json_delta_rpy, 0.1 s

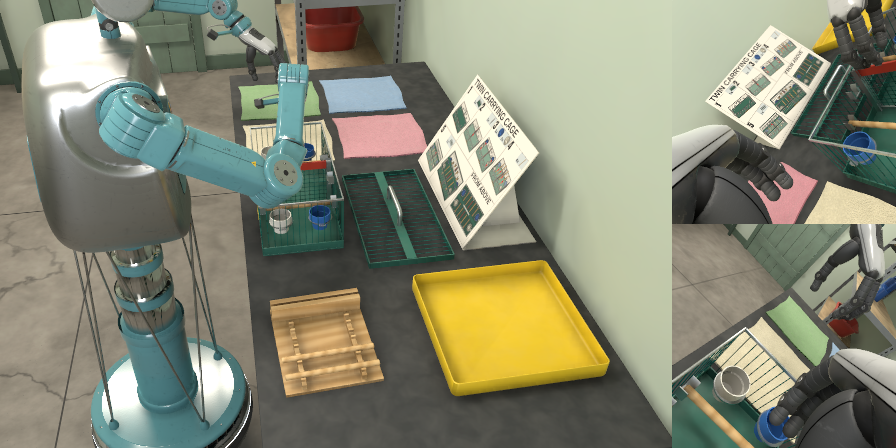R 431 81 1005, 4 0 -100, 18 98 0, 26, tips 15 26 124, 21 67 125, 4 68 125. L 446 340 1043, 7 -5 -100, -78 62 -9, 56, tips 15 -12 125, 21 -82 126, 4 -82 126. Base. Camera 26 -1385 1855, 27 75 -60, 94 -34 -1

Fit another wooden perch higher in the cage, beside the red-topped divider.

{"right": {"position": {"x": -3.8, "y": -21.9, "z": -0.4}}}
